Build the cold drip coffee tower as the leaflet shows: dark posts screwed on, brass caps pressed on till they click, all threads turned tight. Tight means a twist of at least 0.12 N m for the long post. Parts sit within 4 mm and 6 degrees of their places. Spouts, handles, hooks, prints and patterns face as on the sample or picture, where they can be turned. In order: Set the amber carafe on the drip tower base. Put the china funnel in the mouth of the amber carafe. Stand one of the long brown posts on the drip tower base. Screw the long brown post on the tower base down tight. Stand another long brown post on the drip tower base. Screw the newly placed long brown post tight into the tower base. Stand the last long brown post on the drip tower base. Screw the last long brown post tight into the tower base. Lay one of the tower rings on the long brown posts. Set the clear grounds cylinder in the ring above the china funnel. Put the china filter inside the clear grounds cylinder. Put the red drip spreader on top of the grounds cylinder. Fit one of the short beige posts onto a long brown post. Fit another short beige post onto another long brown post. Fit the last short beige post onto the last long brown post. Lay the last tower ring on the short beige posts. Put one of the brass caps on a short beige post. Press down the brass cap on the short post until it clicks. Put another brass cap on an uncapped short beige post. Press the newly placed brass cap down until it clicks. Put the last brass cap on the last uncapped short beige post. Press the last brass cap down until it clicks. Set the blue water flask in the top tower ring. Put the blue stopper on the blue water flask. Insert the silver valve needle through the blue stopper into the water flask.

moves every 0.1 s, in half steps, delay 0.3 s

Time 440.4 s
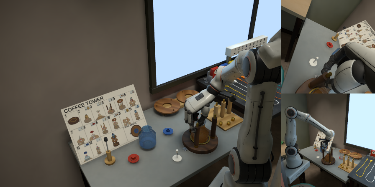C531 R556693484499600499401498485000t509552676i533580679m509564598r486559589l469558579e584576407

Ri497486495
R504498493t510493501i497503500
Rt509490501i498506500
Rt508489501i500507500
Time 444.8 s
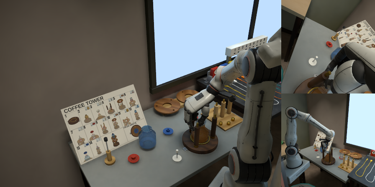C531 R556693485498600499401498485000t513551675i523581677m509564598r486559589l469558579e584576408

Rt490501500i509500500
Rt485506500i514495500
Rt485509500i513492500
Rt493509500i506492500
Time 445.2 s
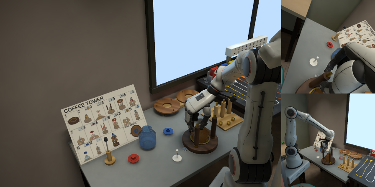C531 R557693484499600499401499486015t519540677i525588678m509564598r486559589l469558579e585576407

Rt503511499i498489498
Rt511514498i493486495
Rt512513498i493484495
Rt513507500i494488496
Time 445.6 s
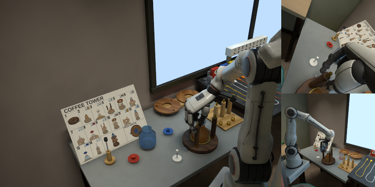C531 R557693484499600499401499486001t503549677i539580678m509564598r486559589l469558579e585576407

Rt513507499i494488495
Rt514508498i493489494
Rt515508497i493488494
Rt515509497i493488494
Rt516509497i494487495
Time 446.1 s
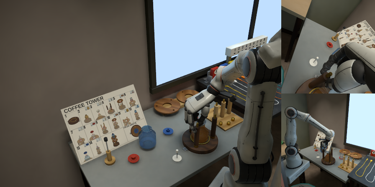C531 R556693484499600499401498485000t507552677i536579679m509564598r486559589l469558579e584576407

R504498496t516510497i496487495
Ri497487495
Rt515510497
Rt509491502i498505501
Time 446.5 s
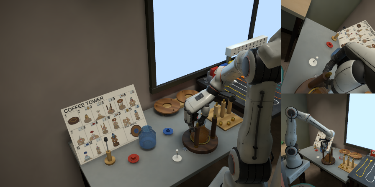C531 R556693485498600499401498485000t510551675i528581678m509564598r486559589l469558579e584576407

Rt509487502i500508501
Rt506489502i501507501
Rt495498500i507502500
Rt487504500i513497500
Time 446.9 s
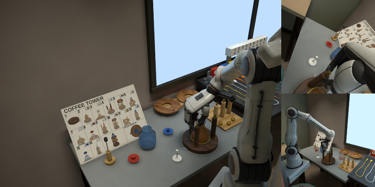C531 R556693485498600499401498485001t513550675i523581677m509564598r486559589l469558579e585576408

Rt485508500i515493500
Rt490509500i509492500
Rt499510499i501491498
Rt508513498i494487496
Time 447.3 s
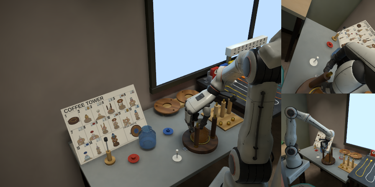C531 R557693484499600499401499486013t513541677i531587678m509564598r486559589l469558579e585576407

Rt512514498i492484495
Rt513508500i494488496
Ri494489496
Rt514508499i494489495
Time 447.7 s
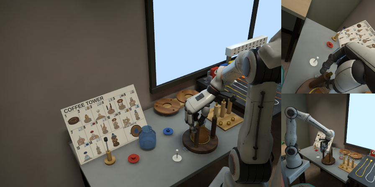C531 R557693484499600499401499486000t506552676i538578678m509564598r486559589l469558579e585576407

Rt514509497i493488494
Rt515509497i494488494
Rt516510496i494487494
Rt516510497i495487495
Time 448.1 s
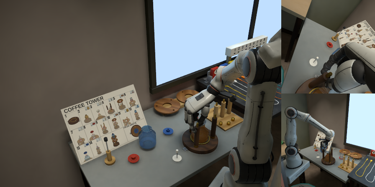C531 R556693484499600499401498485000t508552677i535580679m509564598r486559589l469558579e584576407

Rt516511497i496486495
Rt515511497i498487495
Rt509492501i498504500
Rt509489502i500507501
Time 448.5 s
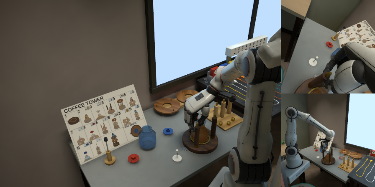C531 R556693485498600499401498485000t511551675i526581678m509564598r486559589l469558579e584576407

Rt507490502i500507501
Rt498497500i505503500
Rt489502500i510499500
R500500500t485506500i514495500
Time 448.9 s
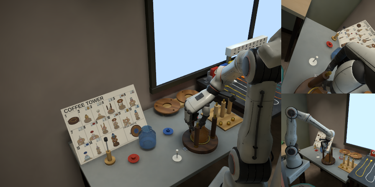C531 R557693485499600499401498485010t518543676i523585678m509564599r486559589l469558579e585576407

Rt487508500i512492500
Rt495509499i505491499
Rt505512499i497488497
Rt512514498i493485495
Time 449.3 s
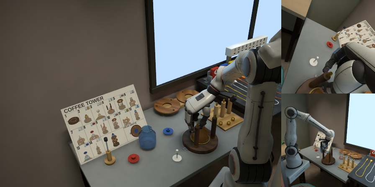C531 R557693484499600499401499486011t509543677i534585678m509564598r486559589l469558579e585576407

Rt513508500i493488496
Rt513508499
Ri493488496
Rt513508498i494488495
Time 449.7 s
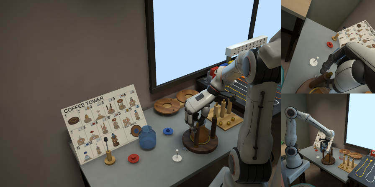C531 R557693484499600499401499486000t506553676i538578678m509564598r486559589l469558579e585576407

Rt514508497i494488494
Rt515509497i494487494
Rt516510497i494487494
Rt516510497i495486495
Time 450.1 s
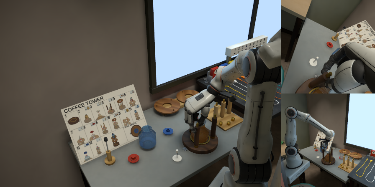C531 R556693484499600499401498485000t508552677i534580679m509564598r486559589l469558579e584576407

Rt516511497i497486495
Rt510493501i497503500
Rt509490501i499506500
Rt507490501i499507500
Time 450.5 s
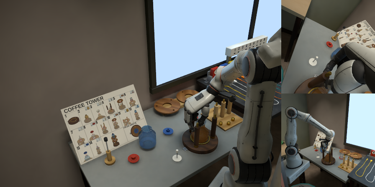C531 R556693485498600499401498485000t512551675i526581678m509564598r486559589l469558579e584576408

Rt500496500i502504500
Rt492500500i508501500
Rt486505500i514496500
Rt485508500i514492500
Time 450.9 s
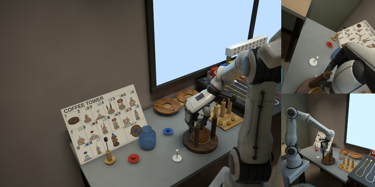C531 R557693484499600499401498485013t520541676i523586678m509564598r486559589l469558579e585576407

Rt492509500i508491500
Rt501511500i499490499
Rt510514499i494486496
Rt512514498i492484495
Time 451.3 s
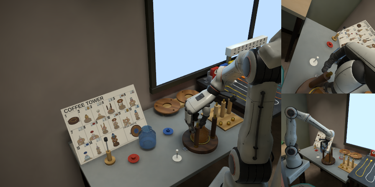C531 R557693484499600499401499486008t506544677i537584678m509564598r486559589l469558579e585576407

Rt513508499i494488496
Rt513507499i493489495
Rt514508498
Rt514508497i493488494
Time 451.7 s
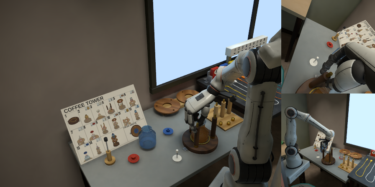C531 R557693484499600499401499486000t506553677i538578678m509564598r486559589l469558579e585576407

Rt515509497i493487494
Rt516510497i494487494
Rt516510497i496487495
Rt516510497i497487495
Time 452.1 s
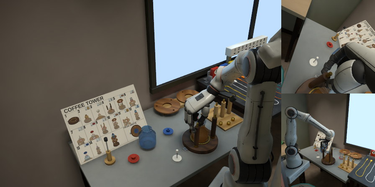C531 R556693484499600499401498485000t508552676i533580678m509564598r486559589l469558579e584576407

hold
Rt510492502i498504501
Rt508488502i499508501
Ri501507500
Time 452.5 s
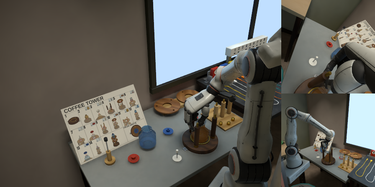C531 R556693485498600499401498485000t512551675i525581678m509564598r486559589l469558579e585576408

Rt496497500i506503500
Rt488503500i512498500
Rt484507500i514493500
Rt489509500i511492500
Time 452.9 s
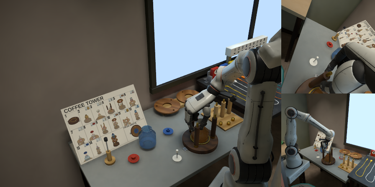C531 R557693484499600499401498485013t520541677i523587678m509564599r486559589l469558579e585576407

Rt497510500i503491499
Rt507512499i496488497
Rt512514498i492485495
Rt513508499i493488496
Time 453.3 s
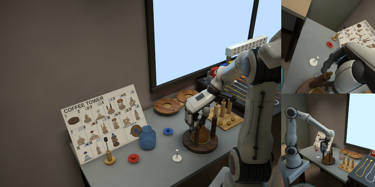C531 R557693484499600499401499486005t504546677i539582678m509564598r486559589l469558579e585576407

Rt513507499
Ri494488495
Rt514508498i494488495
Rt515509497i493488494
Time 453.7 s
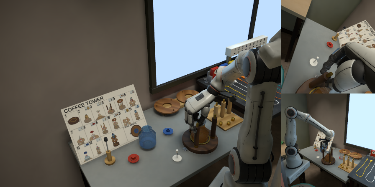C531 R557693484499600499401498485000t506553677i537578678m509564598r486559589l469558579e584576407

Rt516509497i494487494
Rt516510496i494487494
Rt516510497
Ri498487495
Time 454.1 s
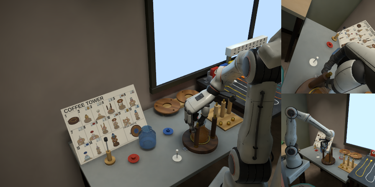C531 R556693485498600499401498485000t509551676i532581679m509564598r486559589l469558579e584576407

Rt510493502i497503501
Rt509490502i498506501
Rt508489501i499507500
Rt500496500i504504500
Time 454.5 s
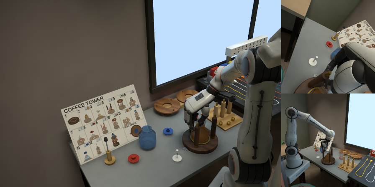C531 R556693485498600499401498485000t512551675i524581677m509564598r486559589l469558579e584576408

Rt491501500i510500500
Rt485506500i514495500
Rt485509500i513492500
Rt493509500i506492500
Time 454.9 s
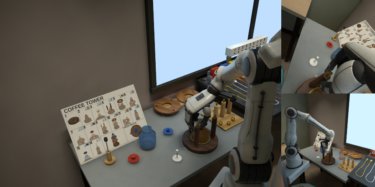C531 R557693484499600499401498485014t520540677i524587678m509564599r486559589l469558579e585576407

Rt503511499i498489498
Rt511514498i493486495
Rt512513498i493484494
Rt513507500i494488496
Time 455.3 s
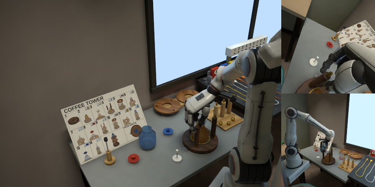C531 R557693484499600499401499486003t503548677i540580678m509564598r486559589l469558579e585576407

Rt513507499
Rt514508498i493488495
Rt514508497i492488494
Rt515509497
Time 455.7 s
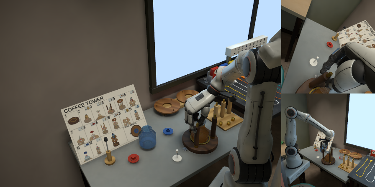C531 R557693484499600499401498485000t507552677i537579679m509564598r486559589l469558579e584576407

Rt516510497i494487494
Rt516510497i495487495
Rt516510497
hold
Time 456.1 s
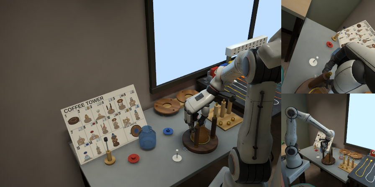C531 R556693485498600499401498485000t510551676i530581678m509564598r486559589l469558579e584576407

Rt509491501i498505500
Rt508488502i499508500
Rt505490501i501507500
Rt495498500i507502500
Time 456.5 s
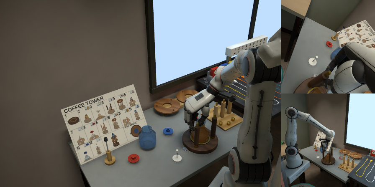C531 R556693486498600499401498485000t513552675i523581678m509564598r486559589l469558579e585576408

Rt487503500i513497500
Rt485508500i514493500
Rt490509500i509492500
Rt500510500i502490499
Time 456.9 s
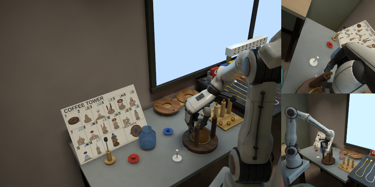C531 R557693484499600499401499486014t516540676i528587678m509564598r486559589l469558579e585576407

Rt509513499i495487497
Rt512514498i492484495
Rt513508499i493488496
hold
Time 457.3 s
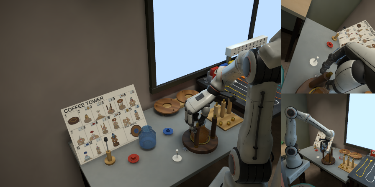C531 R557693484499600499401499486000t505551677i539578678m509564598r486559589l469558579e585576407

Rt514508499i494489495
Rt514509498i493488495
Rt515509497i493488494
Rt516510497i494487494
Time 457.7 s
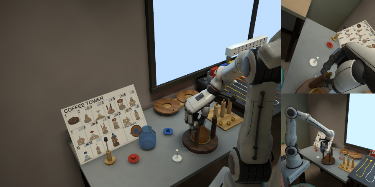C531 R556693484499600499401498485000t508552677i536579679m509564598r486559589l469558579e584576407

Rt516510496i495487494
Rt516511497i496486495
Rt515511497
Rt510493501i498504500
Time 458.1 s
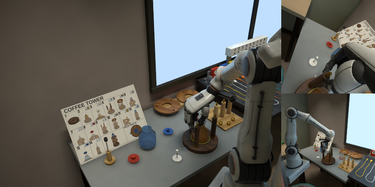C531 R556693485498600499401498485000t510551676i528581678m509564598r486559589l469558579e584576407

Rt508489501i499507500
Rt507490501i500507500
Rt498497500i505503500
Rt489502500i511499500
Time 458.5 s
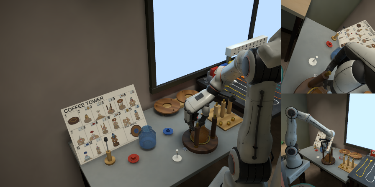C531 R557693485499600499401499485006t516546676i523583678m509564598r486559589l469558579e585576408

Rt484506500i514494500
R500500500t487509500i512492500
Rt496509500i505492499
Rt506512500i497489498
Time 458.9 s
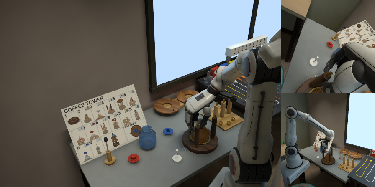C531 R557693484499600499401499486013t512541676i531586678m509564598r486559589l469558579e585576407

Rt511514499i492485496
Rt513508499i493487496
Ri494488496
Rt513507498i494489495
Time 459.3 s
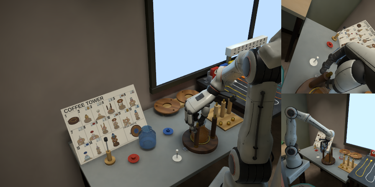C531 R557693484499600499401498486000t506552677i539578678m509564598r486559589l469558579e585576407

Rt513508498i493488495
Rt514509497i493488494
Rt516510497i494487494
Rt516510497i495487494
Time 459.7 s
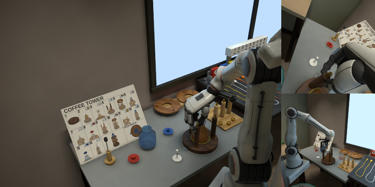C531 R556693484499600499401498485000t508551676i535579679m509564598r486559589l469558579e584576407

Ri496487495
Rt515511497i497486495
Rt510493501i497503500
Rt509490501i499506500
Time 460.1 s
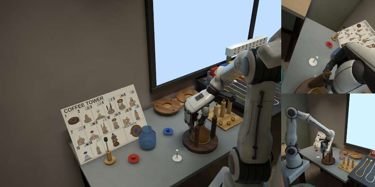C531 R556693485498600499401498485000t511551675i526581678m509564598r486559589l469558579e584576408

Rt508490501i500507500
Rt500496500i502504500
Rt492500500i508501500
Rt485505500i513496500
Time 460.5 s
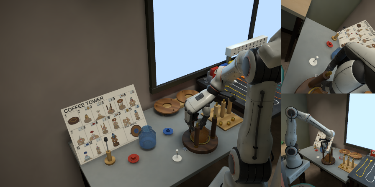C531 R557693485499600499401498485011t520542676i523585678m509564599r486559589l469558579e585576407

Rt485508500i514492500
Rt491509500i508492500
Rt502511500i500490499
Rt510514499i494486496
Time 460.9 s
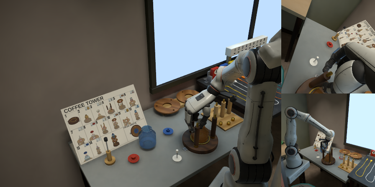C531 R557693484499600499401499486010t509543676i534585678m509564598r486559589l469558579e585576407

Rt512514498i492484495
Rt513507499i494488496
Ri494488496
Rt514507499i494488495
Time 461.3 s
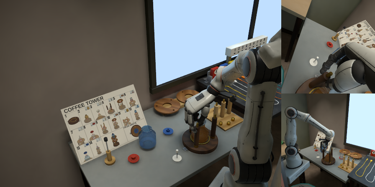C531 R557693484499600499401498486000t506553677i538578678m509564598r486559589l469558579e585576407

Rt514508498i493488494
Rt515509497i493488494
Rt516509497i493487494
Rt516510496i494487494
Rt516510497i496486495
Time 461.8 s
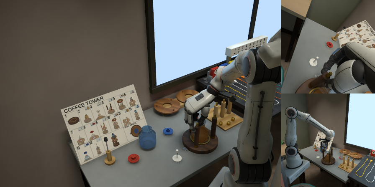C531 R556693484499600499401498485000t508552676i534580679m509564598r486559589l469558579e584576407

R504498493i499487495
Rt509491502i499505501
Rt508488502i499508501
Rt507489502i501507501
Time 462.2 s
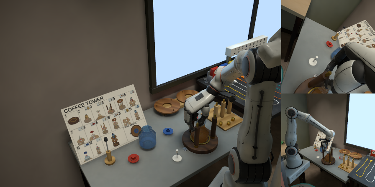C531 R556693485498600499401498485000t512552675i524581677m509564598r486559589l469558579e584576408

Rt497497500i506503500
Rt488503500i512498500
Rt484507500i514494500
Rt488509500i510492500
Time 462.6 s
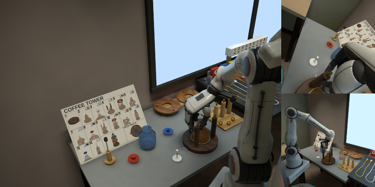C531 R557693484499600499401498485014t520541677i523587678m509564599r486559589l469558579e585576407

Rt497510500i503491499
Rt507513499i496488497
Rt512514498i493485495
Rt513508499i493488496
